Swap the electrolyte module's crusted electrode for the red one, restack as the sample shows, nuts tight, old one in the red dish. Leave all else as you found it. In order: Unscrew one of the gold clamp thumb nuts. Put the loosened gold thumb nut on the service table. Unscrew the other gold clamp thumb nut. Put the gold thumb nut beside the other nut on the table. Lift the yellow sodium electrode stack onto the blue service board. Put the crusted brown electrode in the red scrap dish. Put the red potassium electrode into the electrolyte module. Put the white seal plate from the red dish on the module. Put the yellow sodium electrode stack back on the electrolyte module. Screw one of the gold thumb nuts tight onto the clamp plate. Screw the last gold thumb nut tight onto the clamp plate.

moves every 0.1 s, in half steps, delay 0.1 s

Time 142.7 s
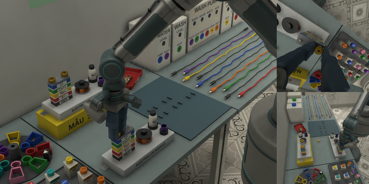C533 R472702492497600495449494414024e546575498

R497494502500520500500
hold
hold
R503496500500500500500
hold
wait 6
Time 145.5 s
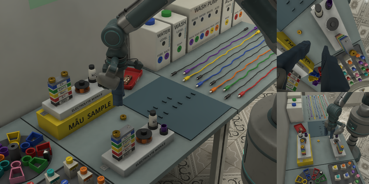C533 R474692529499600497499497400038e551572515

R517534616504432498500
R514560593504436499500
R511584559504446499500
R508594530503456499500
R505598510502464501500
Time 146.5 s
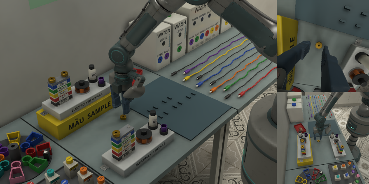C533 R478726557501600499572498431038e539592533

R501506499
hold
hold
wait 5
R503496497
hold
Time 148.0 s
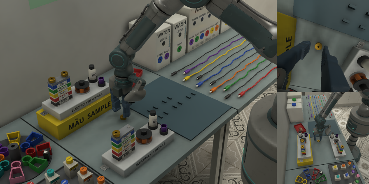C533 R478728557501600499574498433038e538593533

R500532500
R497524503
R500514503
hold
hold
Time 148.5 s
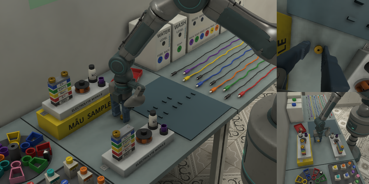C533 R478735557502600499573498432038e535598534

R503500500500500500481
hold
hold
hold
hold
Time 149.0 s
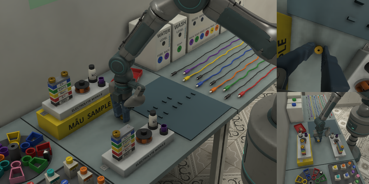C533 R478735557501600499573498432025e535598534

hold
R501496499500500500493
R501482499500500500504
R501460499
R503426500
R503400500
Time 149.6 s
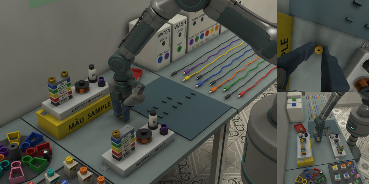C533 R478732557502600499573498432025e537596534

R503380497
R505374490
R505378468
R507392441
R511424407
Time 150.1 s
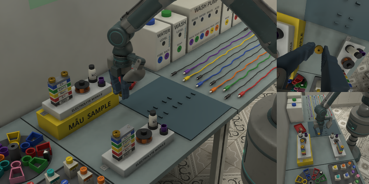C533 R478704555501600499573498432025e548580528

R516456386
R518484373
R518494370
R518498370
R518500373
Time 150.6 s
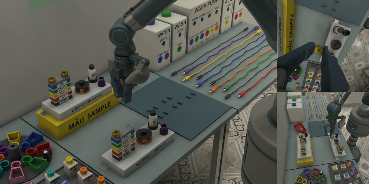C533 R482693528501600500573499432025e555569513

R515504390
R514510413
R509518448
R505524476
R503520494
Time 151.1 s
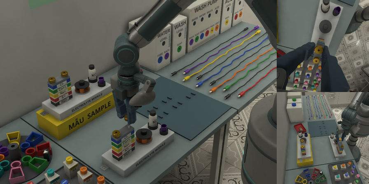C533 R485695503502600500573499432025e556567502

R503510500
R503500500
R504498502
hold
hold
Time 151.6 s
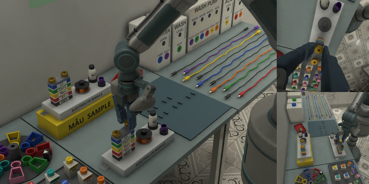C533 R485699502502600499573498432025e554569501

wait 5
R503498503
R503500503
R503502503
R503506500
R503508500
R503508500
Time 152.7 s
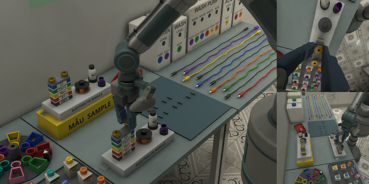C533 R485700502502600499573498432025e553569502

R503504500
R503496500
hold
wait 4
R499498499500528500500
R497498497499556501500
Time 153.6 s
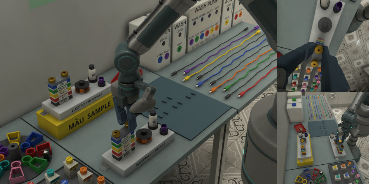C533 R485700502502600499573498432025e553569502

R496498496499572501500
R495498496499576502500
R495498497500578500500
R494498498499572502500
R498498500500548502500
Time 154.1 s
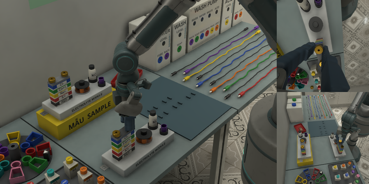C533 R483700501501600498524498403025e552570501

hold
hold
hold
R508498498498500500510
R512498498496500500503
R514498500494498500500
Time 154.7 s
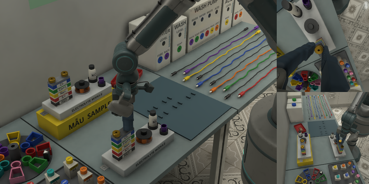C533 R483700501500600498503498400025e552570501

R504496508494498500500
R482498508
R464498504498500500500
R470498496
R492498488
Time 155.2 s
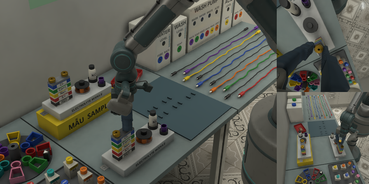C533 R481700501500600494503494400028e551571503

R532498488
R558496496
R554496506
R522496514
R476498512
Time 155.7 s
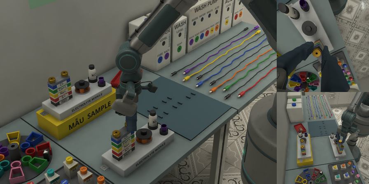C533 R486700501500600494503494400028e554568502

R444500506
R450498496
R484498488
R532496488
R560496496
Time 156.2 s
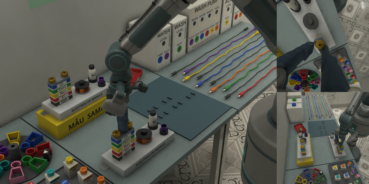C533 R479701500501600494503494400028e550572502

R554498506
R522498514
R476498512
R446498506
R452498496
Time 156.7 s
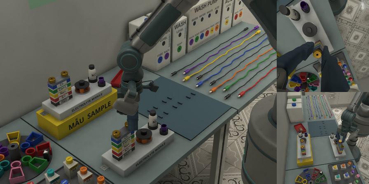C533 R485700501500600494503494400028e553569503

R484498488
R532498488
R560496496
R554496506
R520496514
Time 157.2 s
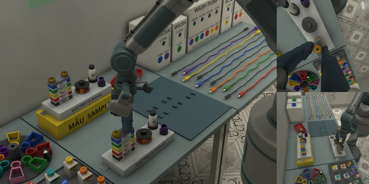C533 R484701500500600494503494400029e553570502

R474498512
R446500506
R454500496
R484500488
R532498488
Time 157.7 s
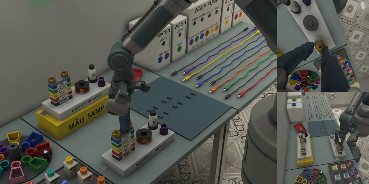C533 R479701501501600494503494400028e550572503

R560496496
R556496506
R522496514
R474498512
R444498506
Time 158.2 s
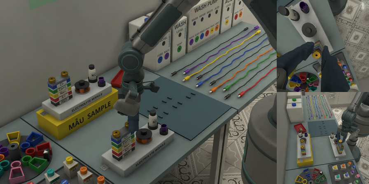C533 R487701501500600494503494400028e554568503

R452498496
R486498488
R534498488
R560496496
R554496506
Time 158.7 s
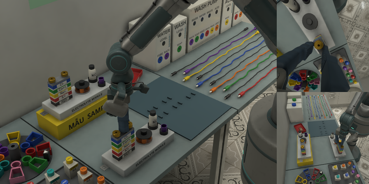C533 R480701500500600494503494400029e551571502

R522496514
R474498512
R446500506
R452500496
R484498488
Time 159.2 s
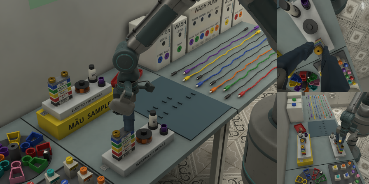C533 R482701501500600494503494400028e551571503

R532496488
R562496496
R556496508
R522496512
R472498512
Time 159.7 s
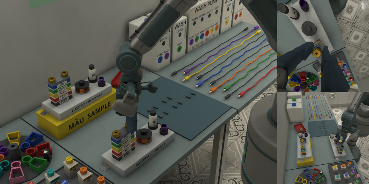C533 R487701501500600494503494400028e554569502

R444500506
R452500496
R486500488
R534498488
R560494496
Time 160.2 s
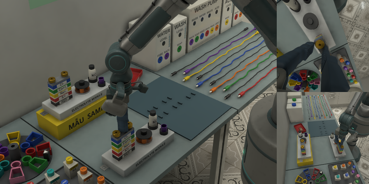C533 R479701500501600494503494400028e550572502

R554496506
R522498514
R474498512
R444498506
R452498496
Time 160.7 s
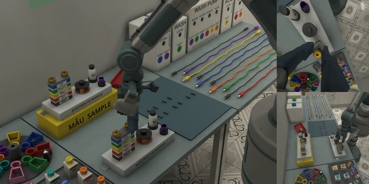C533 R485701501500600494503494400028e553569503

R486498488
R534498488
R560496496
R554496506
R522496512
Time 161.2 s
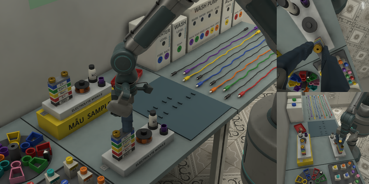C533 R484701500500600494503494400029e553570502

R476498512
R446500506
R452500496
R484498488
R532498488
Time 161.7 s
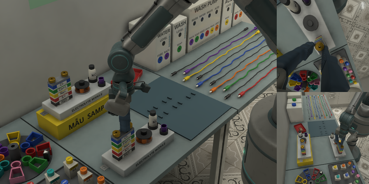C533 R479701501501600494503494400028e550572503

R560496496
R554496506
R522496514
R474498512
R446500506
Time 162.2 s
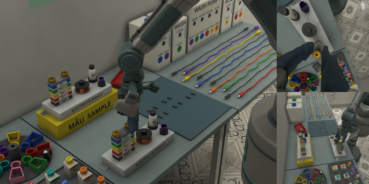C533 R487701501500600494503494400028e554569503

R452500496
R480498488
R502498488
hold
hold
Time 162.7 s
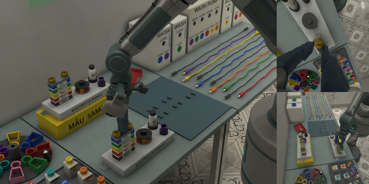C533 R479701500500600494503494400029e550572502

hold
R522496498
R538496498
R534498504
R514498506
R500498506
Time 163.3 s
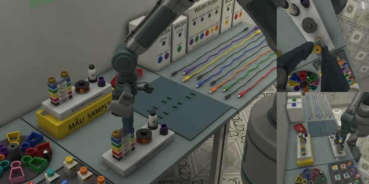C533 R483701500500600494503494400029e552570502

hold
hold
hold
R504496500500500500484
hold
hold
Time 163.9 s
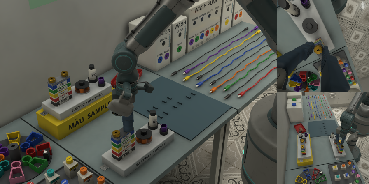C533 R483701501500600494503494400028e552570502

R502498500
hold
hold
R502498498500502500500
R500498498500514502500
